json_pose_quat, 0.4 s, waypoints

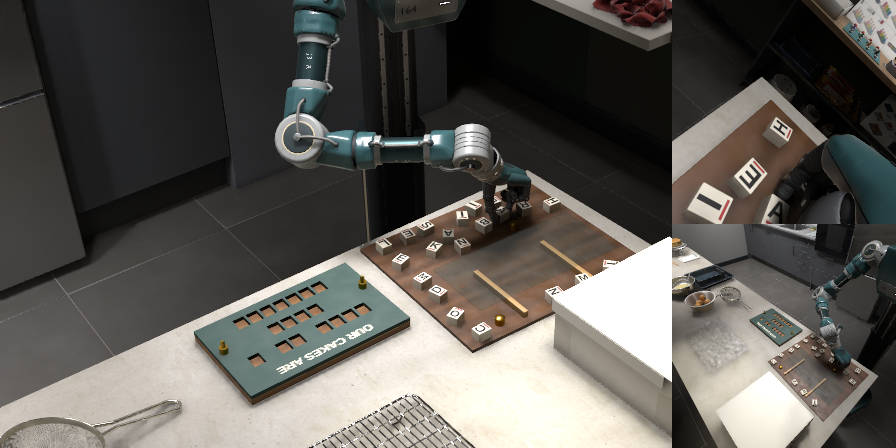R 342 80 32, 1 0 -100, -40 92 0, 16, tips 16 25 124, 15 69 125, 6 43 74, -10 40 66, -22 39 60. Base. Camera 1990 -693 1268, -80 21 -57, 30 95 -7
{"arm": {"position": [0.342, 0.080, 0.032], "rotation": [0.003, -0.205, 0.979, -0.002], "gripper": 0.016, "thumb": [0.016, 0.025, 0.124], "index": [0.015, 0.069, 0.125], "middle": [0.006, 0.043, 0.074], "ring": [-0.010, 0.040, 0.066], "little": [-0.022, 0.039, 0.060]}, "base": [0.000, 0.000, 0.000]}

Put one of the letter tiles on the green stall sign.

{"arm": {"position": [0.342, 0.080, 0.034], "gripper": 0.000, "thumb": [0.015, 0.030, 0.123], "index": [0.015, 0.062, 0.124], "little": [-0.021, 0.039, 0.060]}}
